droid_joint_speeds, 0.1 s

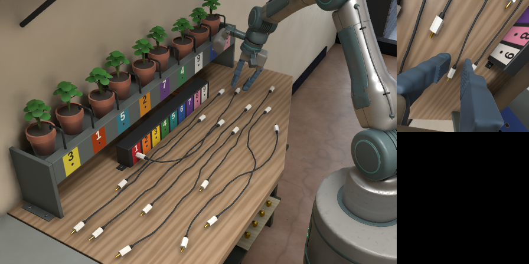R joints 35 33 96 21 43 24, 568 -304 64, 27 10 -96, 92 27 29, 24. Torso joints 60. Base. Camera -8 1009 886, 39 -71 -58, -87 -49 1

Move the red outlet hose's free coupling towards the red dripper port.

[0.05, 0.17, -0.16, -0.09, -0.08, 0.39, 0.74, 0.000, 0.000, 0.000, 0.00]
